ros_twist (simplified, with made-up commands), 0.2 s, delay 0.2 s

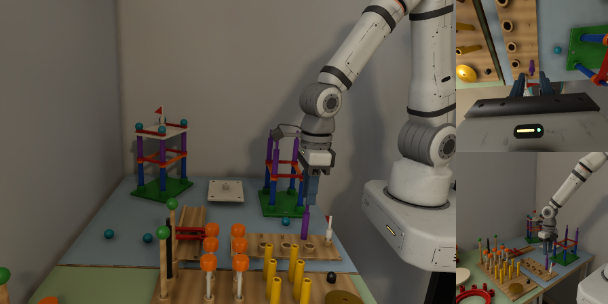R 392 136 115, 0 0 -100, 2 -100 0, 30. Camera 585 856 433, 0 -96 -29, -100 -1 4

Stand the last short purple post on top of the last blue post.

twist: {linear: {x: -0.003, y: -0.001, z: -0.107}, angular: {x: 0.00, y: 0.00, z: 0.00}}
gripper: {position: 0.030}
